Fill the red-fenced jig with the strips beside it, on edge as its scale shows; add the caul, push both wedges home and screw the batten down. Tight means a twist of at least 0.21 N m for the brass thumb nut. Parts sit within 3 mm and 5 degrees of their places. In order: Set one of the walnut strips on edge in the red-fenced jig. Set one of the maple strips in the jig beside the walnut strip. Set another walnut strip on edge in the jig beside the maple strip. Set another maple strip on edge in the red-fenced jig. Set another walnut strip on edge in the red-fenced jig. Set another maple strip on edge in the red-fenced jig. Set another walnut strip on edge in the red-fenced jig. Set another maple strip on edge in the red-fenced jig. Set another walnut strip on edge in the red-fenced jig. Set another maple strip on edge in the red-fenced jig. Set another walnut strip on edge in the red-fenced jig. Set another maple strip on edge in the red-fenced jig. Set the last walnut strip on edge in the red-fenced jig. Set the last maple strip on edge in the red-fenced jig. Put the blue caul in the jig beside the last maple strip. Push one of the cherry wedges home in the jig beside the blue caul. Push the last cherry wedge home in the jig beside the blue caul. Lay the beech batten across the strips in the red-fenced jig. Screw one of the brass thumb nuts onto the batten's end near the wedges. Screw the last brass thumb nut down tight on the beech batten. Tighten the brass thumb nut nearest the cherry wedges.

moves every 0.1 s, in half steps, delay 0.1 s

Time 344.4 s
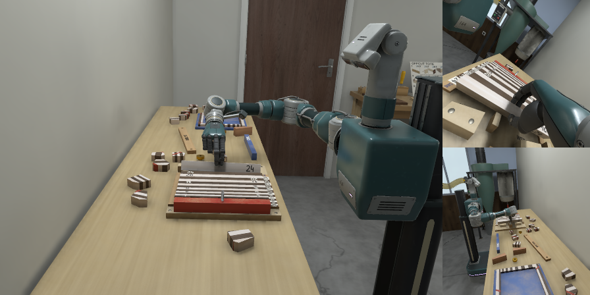C519 R502610533503593463498463407019t515528624i523563625m506563625r490542556l478542551e575579594

R503510492
hold
hold
Rt501509498i500496499m500495498r500501500
R502500501t500503500i500499500m500498500r500501500
Rt500499500i500501500m500501500r500499500
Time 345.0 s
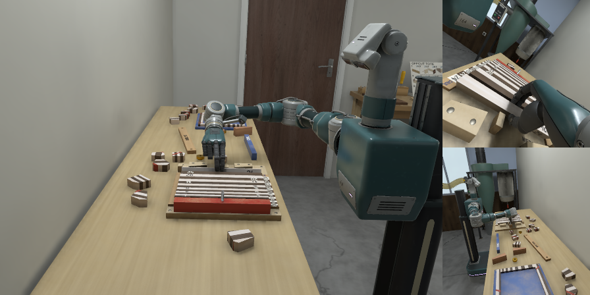C519 R502613532503593463498463407019t515528624i523563625m506563625r490542556l478542551e574580594

Rt500499500i500501500r500499500
R502498501494500500500t500498500i500502500m500502500
R502496501487500500500t500498500i500502500m500502500
R501498490485500501500t500495500i500506500m500507500r500500501l500499501
R501502477485500501500t500495500i500507500m500507500r500498503l501497503
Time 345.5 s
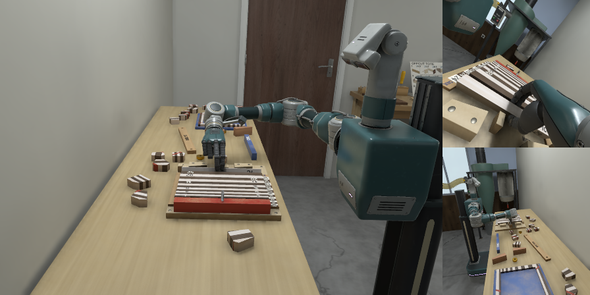C519 R502613532504590457498457410025t515526624i523566625m506566625r490542556l478542551e575581594

R500504475t500496500m500506500r500499506l500499503
R501500479i500503500l501499505
R503498486r500500503l501499504
R503498491r500500502l500500503
R502500494t501500500r500500502l500500502
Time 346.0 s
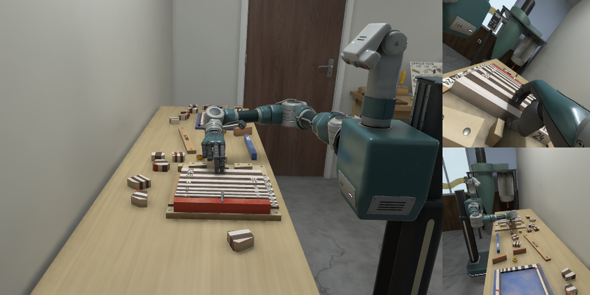C519 R502614527503588453498453412038t514520624i523573625m507573625r490540562l479539557e574581594

R502500494498500499500r500500502l500500502
Rr500500502
Rr500500502
R503498499t500501500i500498500m500498500
R503492505t500505500i500499500
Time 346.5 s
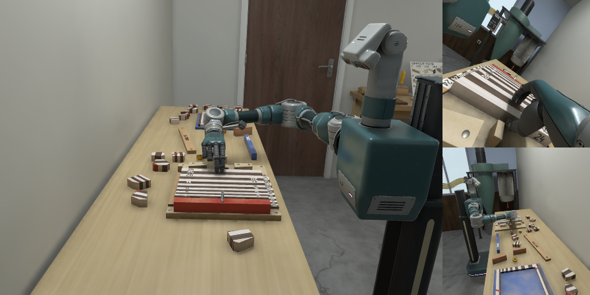C519 R502614527504588452498452412039t515518624i523573625m506573625r490540566l478540559e574581594

R501482511502502501500t501508499i500498500m500497499r500500498l501500499
R502462513515504501500t501509499i500497500m500497499r500500497l500500498
R508446515527508501500t500508499i500496500m500496499r500500497l500500497
R522444541532522498500t499497501i500501500m500501501r500500502l500500501
R535454577530538498500r500500502
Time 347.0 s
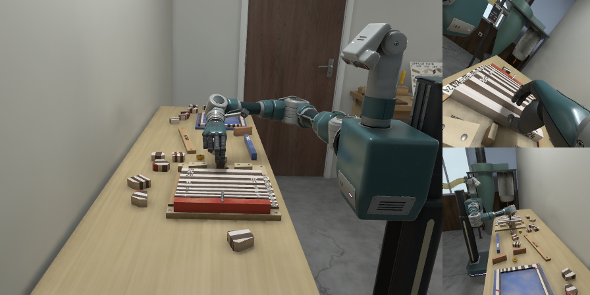C519 R503604533501594467490467406026t515528624i523569625m506569624r490540563l478540557e578578595

R545472604522550497500r500500502l500499502
R547490615516556497500t500498500r500500501l500500501
R548498620512560496500e619498498
R548498620512560496500e609504490
R548498620512558496500
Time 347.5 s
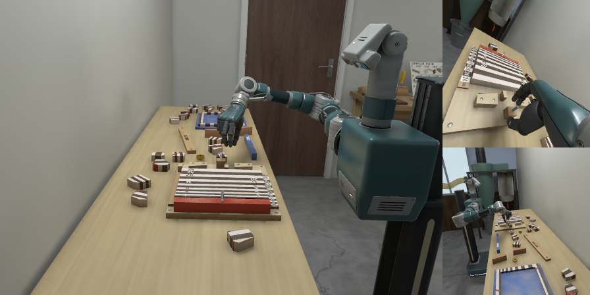C519 R516600566491598484442482421033t515523624i523571625m506571625r490540566l478539559e609576596

R549498618511558493500
R546498619510558491500
R546498619510558491500
R546498619510558491500e546496484
R544502619508558490500
